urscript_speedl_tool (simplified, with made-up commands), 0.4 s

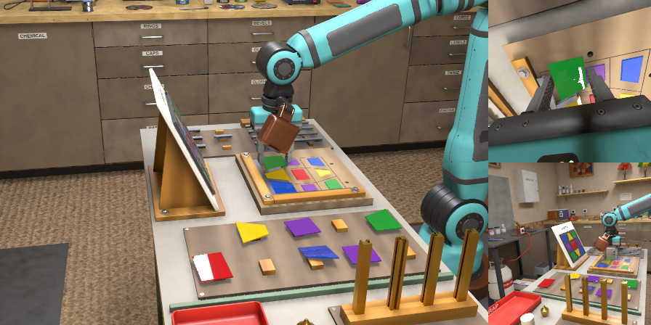R 78 557 1269, 0 100 0, 98 0 20, 56. Camera 571, 1 41 91, 100 -1 0

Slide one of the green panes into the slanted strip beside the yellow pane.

speedl(in_tool([-0.002, 0.019, -0.017, 0.00, 0.00, 0.00]), a=5)
rq_move(100)
